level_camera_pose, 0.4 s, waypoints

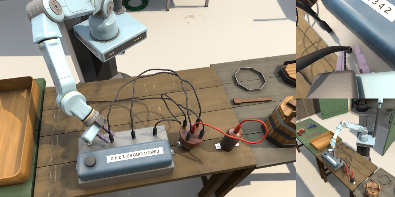R -141 810 403, 66 67 -33, -43 -2 -90, 21. Base. Camera 923, 0 82 58, 100 0 0
R465703351566567467457498410021 B500500500

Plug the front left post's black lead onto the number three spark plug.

R463702352566568467457498410027
